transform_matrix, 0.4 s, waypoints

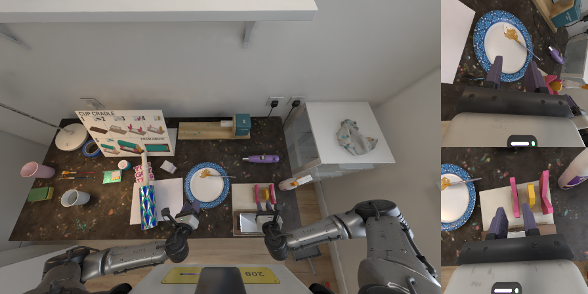R 209 -197 133, 74 1 -67, 2 -100 0, 30. L 213 128 154, 80 -14 -58, 21 -85 49, 43. Base. Head 0 69. Camera 216 0 864, 36 0 -93, 0 -100 0
right matrix: 0.674 0.018 0.738 0.209 0.011 -1.000 0.014 -0.197 0.738 -0.001 -0.675 0.133; gripper: 0.030
left matrix: 0.558 0.209 0.803 0.213 0.512 -0.848 -0.135 0.128 0.653 0.487 -0.580 0.154; gripper: 0.043
base: 0.000 0.000 0.000
head: 0.000 1.199

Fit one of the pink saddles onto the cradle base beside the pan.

right matrix: 0.677 0.015 0.736 0.206 0.010 -1.000 0.011 -0.195 0.736 0.000 -0.677 0.115
left matrix: 0.750 0.202 0.630 0.267 0.543 -0.732 -0.412 0.282 0.378 0.651 -0.659 0.161
